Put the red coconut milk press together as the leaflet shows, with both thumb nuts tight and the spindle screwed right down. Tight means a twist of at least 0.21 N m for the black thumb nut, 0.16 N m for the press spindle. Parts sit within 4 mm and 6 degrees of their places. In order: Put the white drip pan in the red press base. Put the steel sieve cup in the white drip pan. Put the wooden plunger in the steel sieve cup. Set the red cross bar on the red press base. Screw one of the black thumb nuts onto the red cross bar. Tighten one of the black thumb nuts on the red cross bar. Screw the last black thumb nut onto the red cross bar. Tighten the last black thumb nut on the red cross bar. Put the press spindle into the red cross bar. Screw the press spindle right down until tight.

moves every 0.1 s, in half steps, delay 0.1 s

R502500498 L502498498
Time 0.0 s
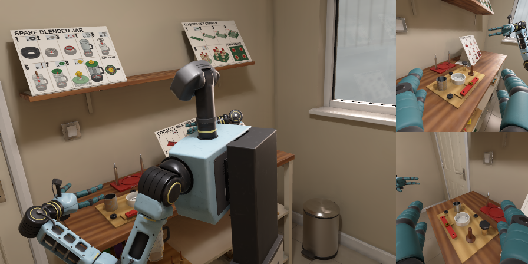C517 R482604592403520488489509599112t519434631i519566631m481566631r481434631e554656560 L390622492529509595596497471112t519566631i519434631m481434631r481566631e437657426

R502496498 L502496498
R502486498e500488500 L502486498e500488500
R502472500e500472500 L502472500e500472500
R502456500e500456500 L502456500e500456500
R502442498e500446504 L502442500e498446500
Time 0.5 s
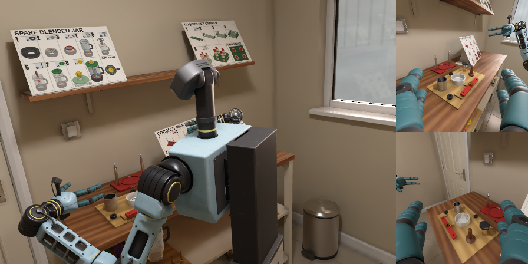C517 R482602592403520488489509599112t519434631i519566631m481566631r481434631e555655560 L390620492529509595596496471112t519566631i519434631m481434631r481566631e437656426

R502432498e501440510 L502432498e494442500
R502434498e501440508 L502434498e496442500
R502436500e501440508 L502436498e496442500
R502442498e500444500 L502444498e500444500
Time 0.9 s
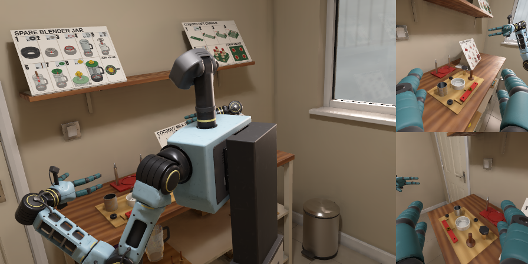C517 R482593592403520488489509599112t519434631i519566631m481566631r481434631e555646562 L390610492529509595596496471112t519566631i519434631m481434631r481566631e436647426

R502444498e500444498 L502444498e500444500
R502444498e500444498 L502444498e500444500
R502444498e500444498 L502444498e500444500
R502444498e500444498 L502444500e500444500
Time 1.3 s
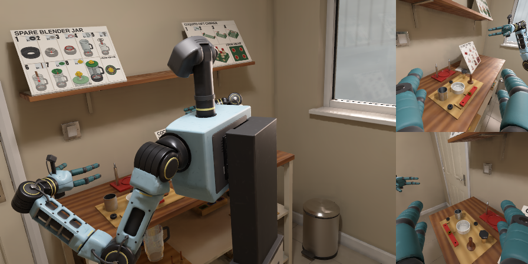C517 R482583592403520488489509599112t519434631i519566631m481566631r481434631e555637562 L390601492529509595596496471112t519566631i519434631m481434631r481566631e436638426

R502442498e500444500 L502442500e500444500
R502442498e500444500 L502442500e500444500
R502442500e500444502 L502442498e500444500
R502444500e500444500 L502444498e500444500
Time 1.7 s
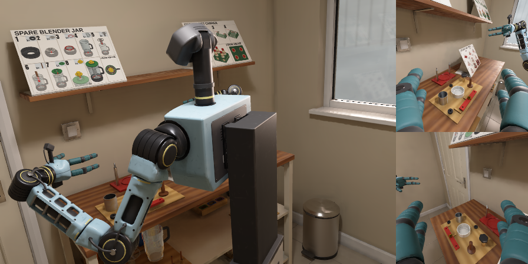C517 R482574592403520488489509599112t519434631i519566631m481566631r481434631e555628562 L390592492529509595596496471112t519566631i519434631m481434631r481566631e436629426

R502448500e500446496 L502448498e502444500
R502456498e499450486 L502456498e506446502
R502470498e499464486 L502470498e506460502
hold
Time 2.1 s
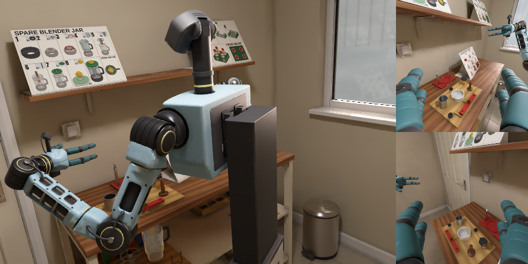C517 R482566592403520488489509599112t519434631i519566631m481566631r481434631e555619561 L390583492529509595596496471112t519566631i519434631m481434631r481566631e437620426

hold
R502496498
L502496500
hold
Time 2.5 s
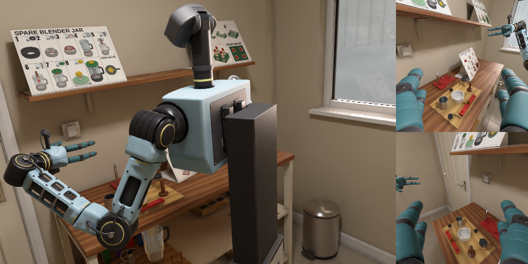C517 R482564592403520488489509599112t519434631i519566631m481566631r481434631e555616560 L390582492529509595596496471112t519566631i519434631m481434631r481566631e437617426

hold
hold
B500498496
B501495488
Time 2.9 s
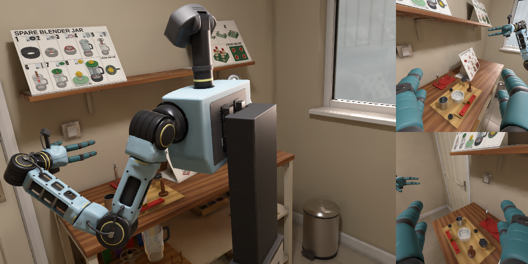C517 R482564592403520488489509599112t519434631i519566631m481566631r481434631e555616560 L390581492529509595596496471112t519566631i519434631m481434631r481566631e437617426

B502491479
B503487469
B503482460
B504478452
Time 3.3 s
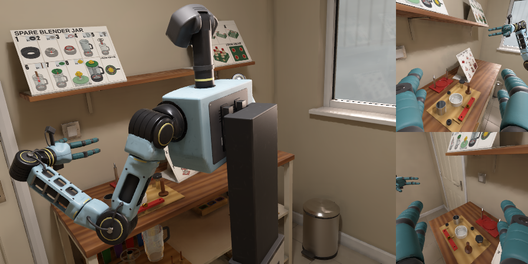C517 R489564596402520493495509599112t519434631i519566631m481566631r481434631e560616561 L392581501535509593594496465112t519566631i519434631m481434631r481566631e436617434

B504475445
B505473438
B505470432
B505467426
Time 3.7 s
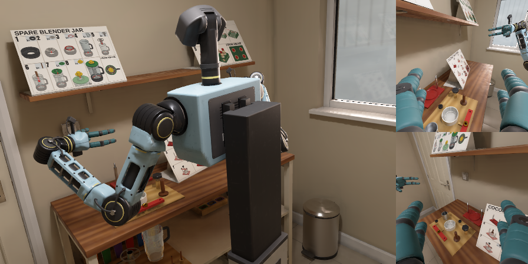C517 R512564608402520509511509599112t519434631i519566631m481566631r481434631e577616562 L401581530549509587587496451112t519566631i519434631m481434631r481566631e434617456

B505465422
B505464419
B505463417
B505463416
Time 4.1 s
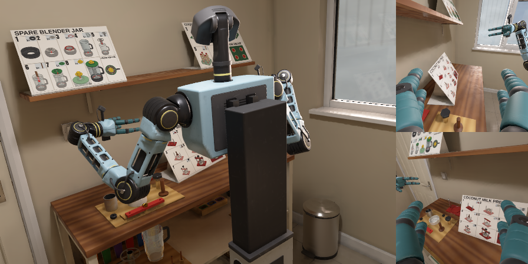C517 R547564618407520530533509594112t519434631i519566631m481566631r481434631e600616558 L422581567567509573574496433112t519566631i519434631m481434631r481566631e437617487

B505463416
B505463417
B505464419
B505466422
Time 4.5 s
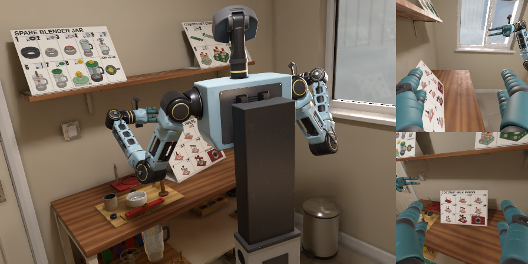C517 R588564619417520552555509583112t519434631i519566631m481566631r481434631e624616548 L453581600583509555555496417112t519566631i519434631m481434631r481566631e448617520

B505468427
B505470432
B505473439
R498498496 B504476445
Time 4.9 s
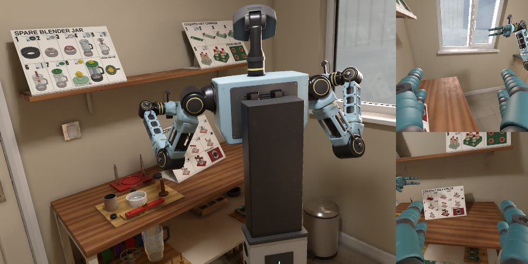C517 R622564612430520569571509569112t519434631i519566631m481566631r481434631e642616535 L487581623593509535536496407112t519566631i519434631m481434631r481566631e464617545

B503479453
B503483461
B503487471
B502491480
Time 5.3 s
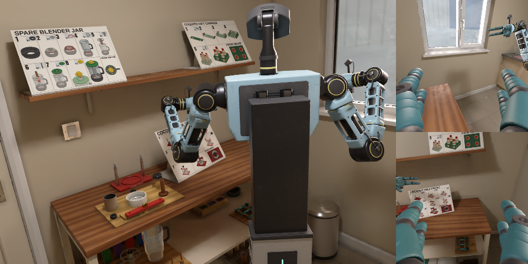C517 R646564602442520579581509558112t519434631i519566631m481566631r481434631e654616523 L514581634597509521521497402112t519566631i519434631m481434631r481566631e480617562

B501495489
hold
hold
hold
